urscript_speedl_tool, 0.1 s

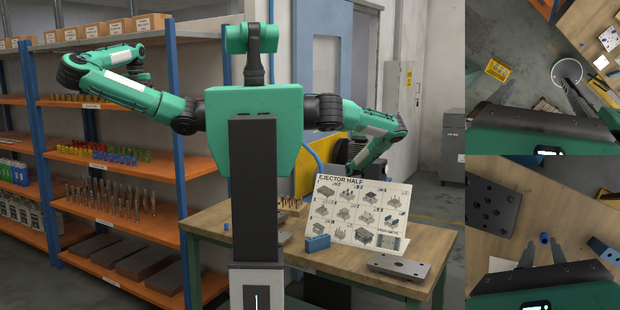R 578 714 1887, 0 100 0, 99 0 -11, 33. L -403 130 1686, 0 100 0, 100 0 -10, 110. Base. Camera 773, -1 22 98, 100 4 0

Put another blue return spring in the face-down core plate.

speedl(in_tool([-0.010, 0.009, 0.020, 0.00, 0.00, 0.00]), a=5) # right
rq_move(179) # right
speedl(in_tool([0.000, 0.000, 0.000, 0.00, 0.00, 0.00]), a=5) # left
rq_move(0) # left
set_base([0.000, 0.000, 0.00])
